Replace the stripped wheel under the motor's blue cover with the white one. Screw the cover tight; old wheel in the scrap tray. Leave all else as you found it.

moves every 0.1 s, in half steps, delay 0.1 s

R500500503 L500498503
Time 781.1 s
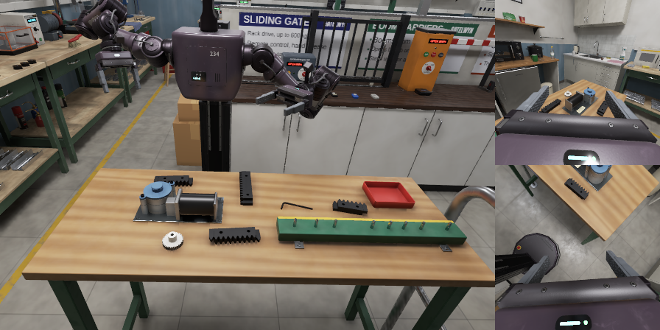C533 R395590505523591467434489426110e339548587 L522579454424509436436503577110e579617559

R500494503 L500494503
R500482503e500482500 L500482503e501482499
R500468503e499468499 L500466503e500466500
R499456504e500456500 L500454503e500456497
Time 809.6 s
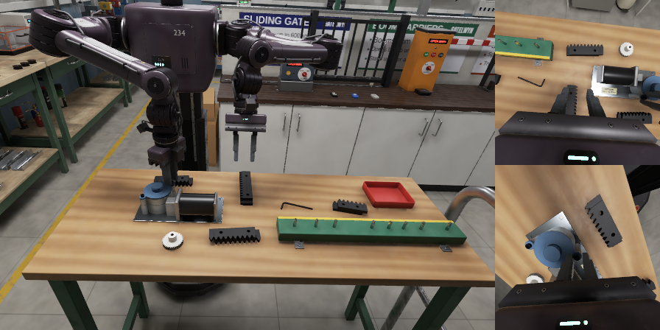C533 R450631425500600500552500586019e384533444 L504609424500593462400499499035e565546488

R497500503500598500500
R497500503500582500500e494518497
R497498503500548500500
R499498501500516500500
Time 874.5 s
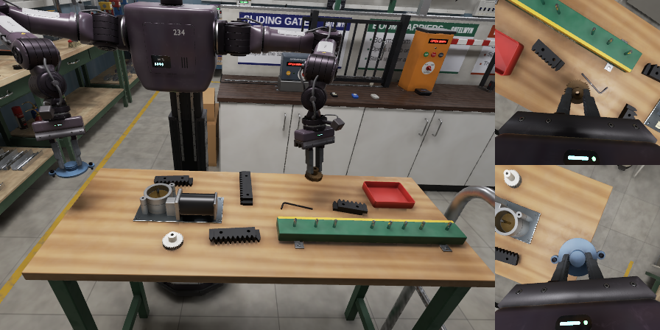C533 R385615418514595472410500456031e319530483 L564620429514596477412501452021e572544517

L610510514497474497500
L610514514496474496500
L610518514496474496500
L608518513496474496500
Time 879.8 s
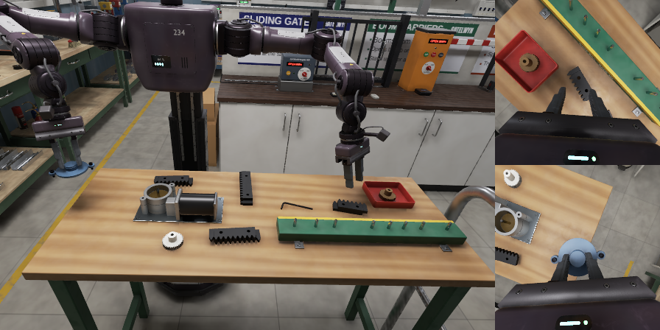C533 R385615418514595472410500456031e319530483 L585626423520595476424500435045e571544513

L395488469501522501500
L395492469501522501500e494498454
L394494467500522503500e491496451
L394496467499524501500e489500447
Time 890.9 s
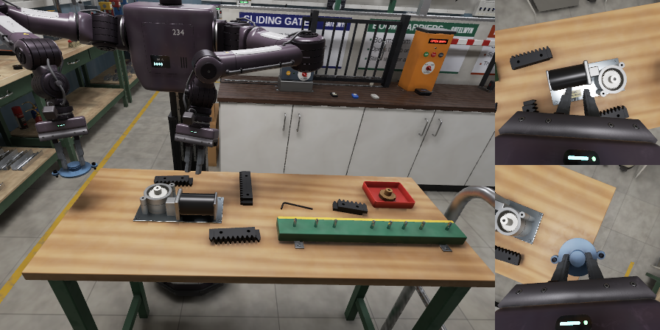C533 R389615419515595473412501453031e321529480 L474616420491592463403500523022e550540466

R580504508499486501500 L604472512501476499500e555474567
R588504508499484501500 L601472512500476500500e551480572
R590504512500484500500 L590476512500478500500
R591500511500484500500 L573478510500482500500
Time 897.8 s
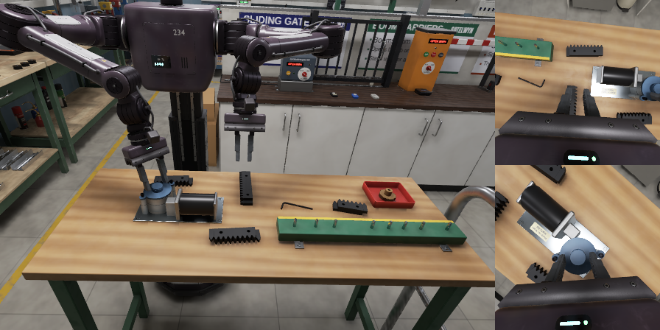C533 R443627417522595479433499426046e361531448 L504609423501593463400500499022e564537488

R506478511498448514500e525466499
R509484514495428520500e535468497
R510492515494412524500e547466497
R512498517494402524500e554468498
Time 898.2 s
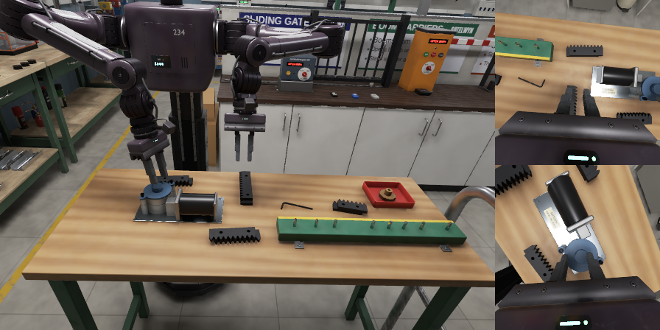C533 R444624419518597485471491405028e366525448 L504609423501593463400500499022e564537488

R513498518495398523500e557466501
R512498517498398520500e560468503
R512496517502398518500
R512498517503402517500
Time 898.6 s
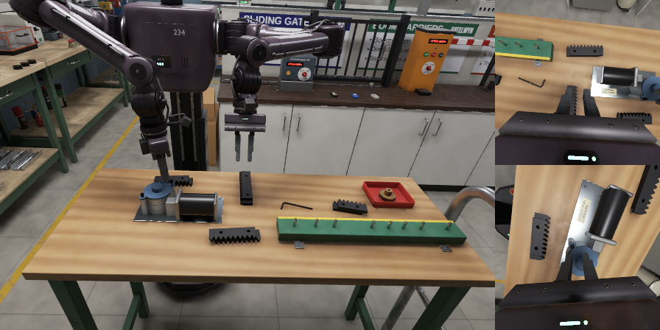C533 R448624422509599493547490412019e378517448 L504609423501593463400500499022e564537488

R510502515503408514500
R506508514503424511500
R505512510502446507500
R500518506502468504500
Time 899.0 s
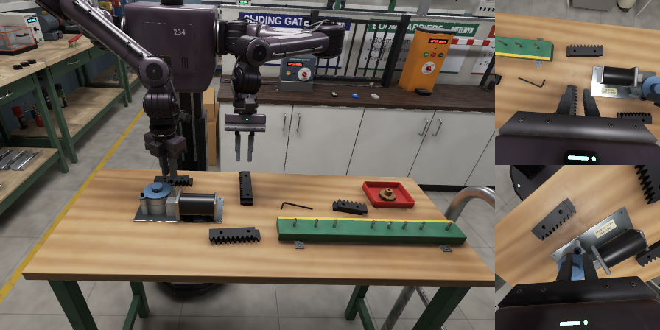C533 R450626425501600500592499461019e391513450 L504609423500593463400500499022e564537488

R500520503500486503500
R497518503500496500500
R499512504
R497506503500500500481
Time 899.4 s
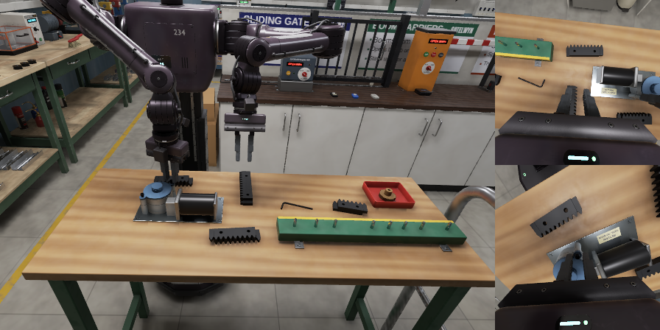C533 R450629425500600500594500467019e394514450 L504609423501593463400500499022e564537488

hold
hold
hold
hold
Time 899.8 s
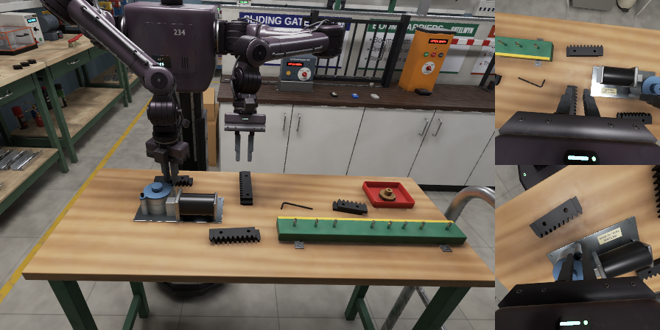C533 R450630425500600500594500467009e394515449 L504609423500593463400500499022e564537488

hold
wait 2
R499498501499536499500
R499500501499572499500
R499500501500592500500
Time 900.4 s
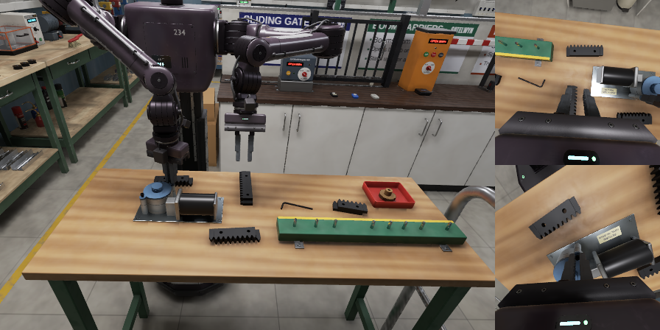C533 R451630425500600500590500457008e393516449 L504609423500593463400500499022e564537488

R499500501500602500500
R497500503500608500500
R497500503500610500500
R497500503500610500500
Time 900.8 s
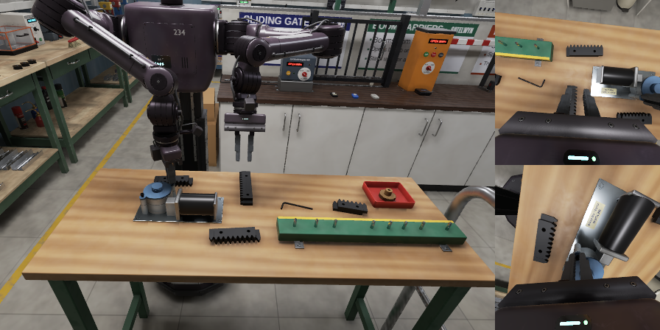C533 R451630425500600500526500404008e388524446 L504609423500593463400500499022e564537488

R497500503499610499500
R497500503499608499500
R497500503500608500500e494530495
R497500503500610500500
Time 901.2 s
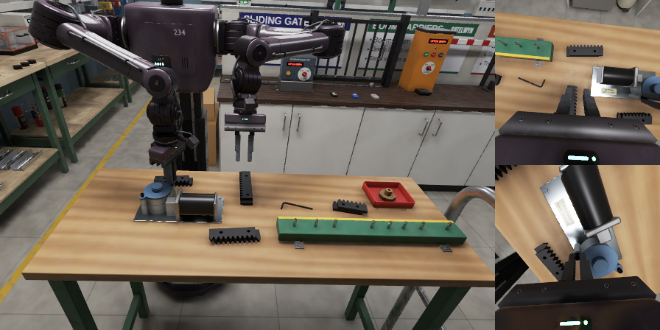C533 R451630425500600500446500416008e385531444 L504609423500593463400500499022e564536488

R497500503500608500500e501512499
R497500503500608500500e503504500
R497500503500610500500e503502500
R497500503500610500500e503502500
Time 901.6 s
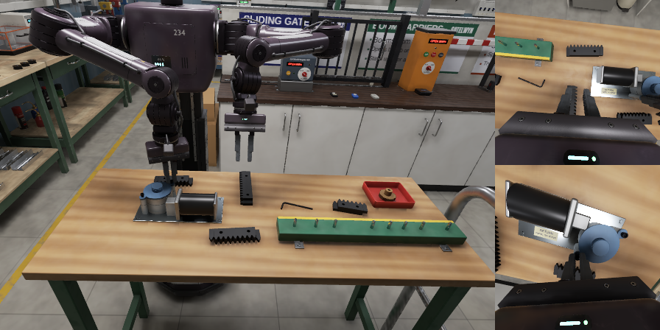C533 R450630425500600500401500483008e384533444 L504609423500593463400500499022e564537488

R497500503500608500500e506500500
R497500503500608500500e506500500
R497500503500610500500e503502500
R497500503500610500500e503502500
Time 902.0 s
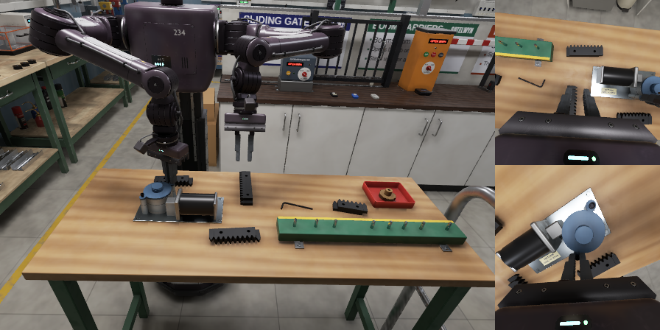C533 R450630425500600500415500553008e384533444 L504609423500593463400500499022e564537488

R497500503500608500500e501508499
R497500503500608500500e506500500
R499500501500610500500e506504500
R499500501500610500500e503502500
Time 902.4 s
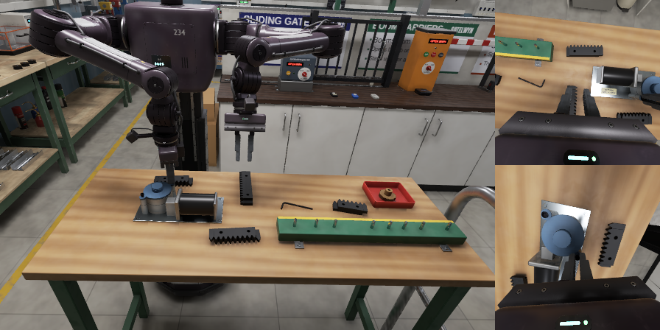C533 R450630425500600500492500600008e384533444 L504609423501593463400500499022e564537488

R499500501500610500500e503502500
R499500501500608500500e503500500
R499500501500606500511
R499500501499598499500
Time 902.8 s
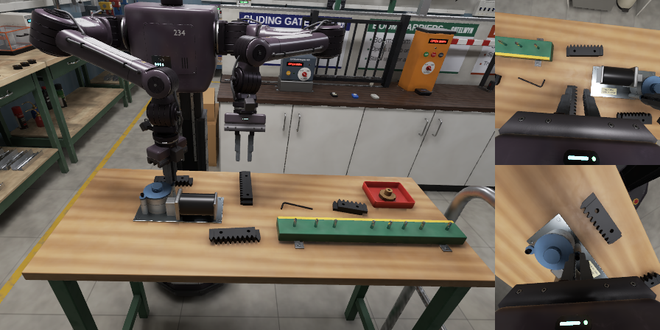C533 R450630425500600500561500580008e384533444 L504609423500593463400500499022e564537488

R499500501499582499500e494522497
R499500501500548500500
R499500501500510500500
R499498504500468500500
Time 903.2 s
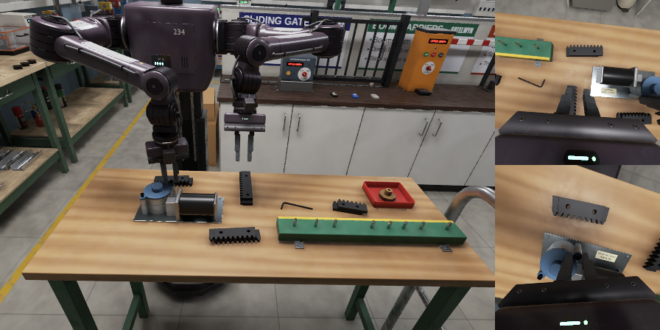C533 R450630425500600500595500533019e383537443 L504609423500593463400500499022e564536488

R497498503500432500500
R499498501500408500500e509476502
R497498503500396500500
R497498503500392500500e514468505
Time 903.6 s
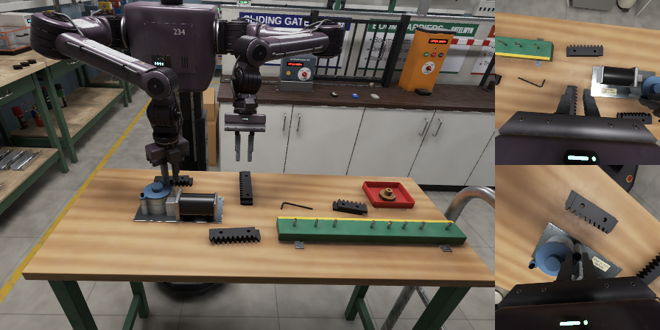C533 R450630425500600500571500570019e384534444 L504609423501593463400500499022e564536488

R499498501500392500500
R499498501500390500500e517466508
R497498503500390500500
R497498503500392500500
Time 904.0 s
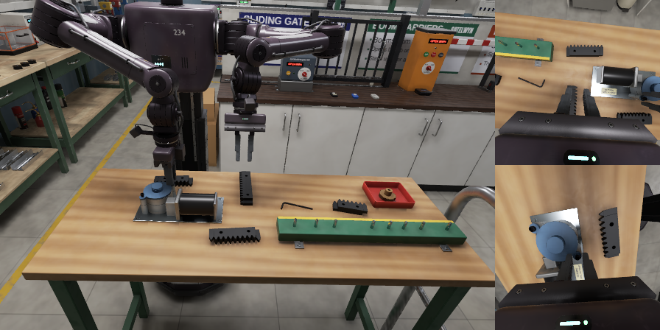C533 R451630425500600500496500600019e387527445 L504609423501593463400500499022e564537488

R499498501501392499500e519470509
R499498501501392499500
R499498501499390499500
R497500503499390499500e525468515
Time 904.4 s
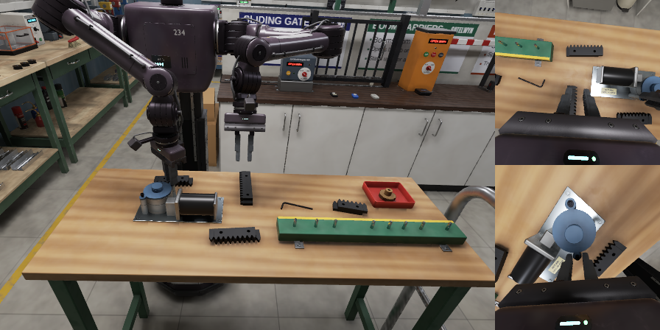C533 R451630425500600500418500557019e391518448 L504609423501593463400500499022e564537488

R497498503500392500500e522476512
R499498501500392500500e512492505
R499498501500390500500e504500501
R496498502500392500500e501504499
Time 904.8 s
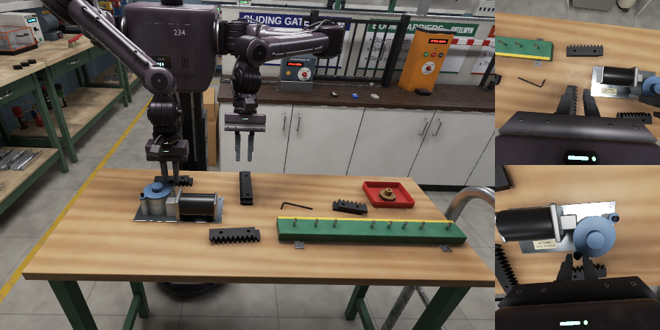C533 R451630425500600500401500487019e394515449 L504609423500593463400500499022e564537488

R497498503500392500500e500504497
R497500503499390499500e501502499
R499500501499390499500e503502500
R499498501500392500500e504500501
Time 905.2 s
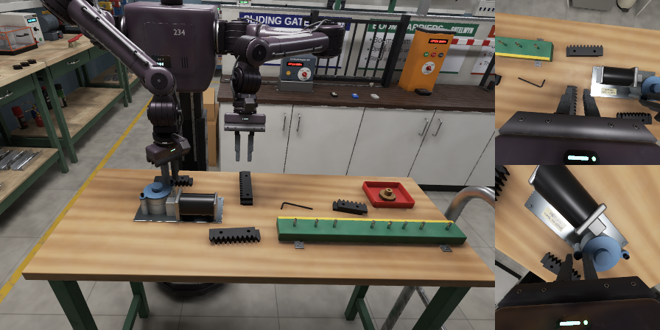C533 R450630425500600500452500412019e394515449 L504609423500593463400500499022e564537488

R499498501500392500500e507500501
R499498501500390500500e507500501
R497498503500390500500e503502500
R497498503500390500500e498508496
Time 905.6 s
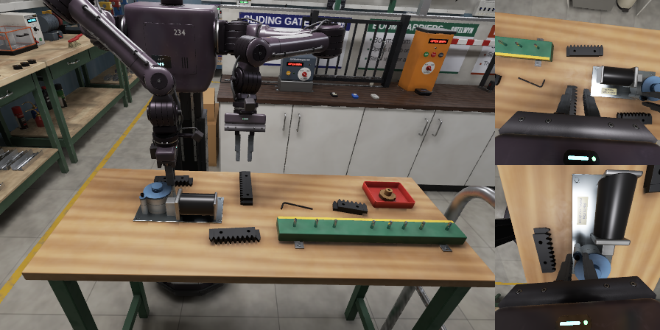C533 R451630425500600500522500402019e395514450 L504609423500593463400500499022e564537488

R497500503500394500481
R497500503500404500500
R499498501500418500500
R500498503500452500500
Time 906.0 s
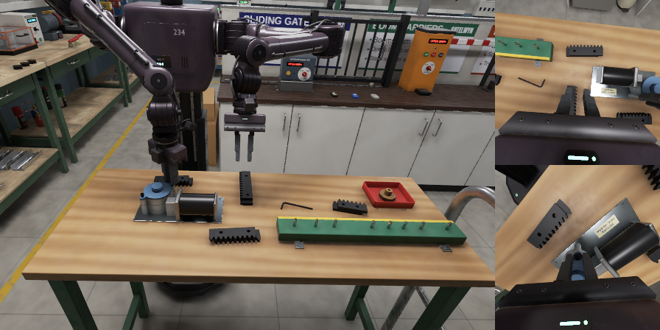C533 R450631425500600500585500448019e396512451 L504609423501593463400500499022e564536488

R497498503500484500500
hold
hold
hold
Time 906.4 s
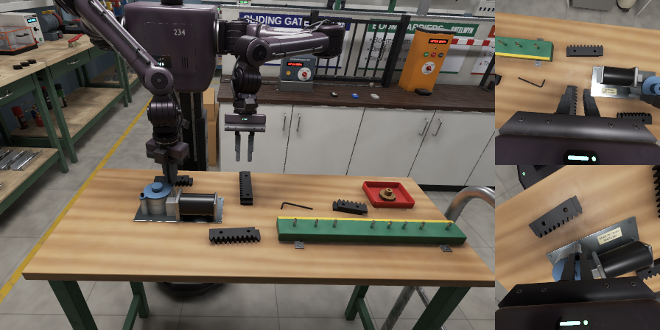C533 R450630425500600500595500467009e398510452 L504609423500593463400500499022e564536488

hold
R497498503500534500500
R497498503500572500500
R497498503500594500500
R497498503500604500500
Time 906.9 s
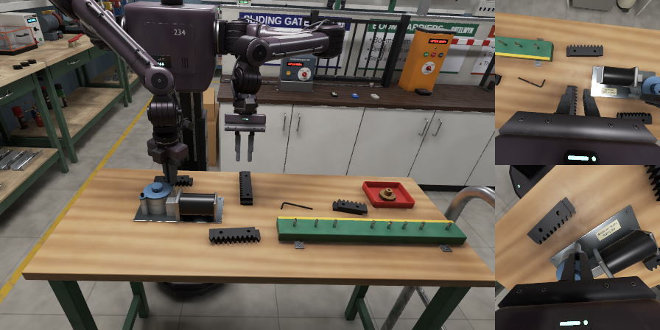C533 R450630425500600500583500444009e396513451 L504609423500593463400500499022e564536488

R497498503500608500500
R499498501500608500500
R499498501499608499500
R499498501499608499500
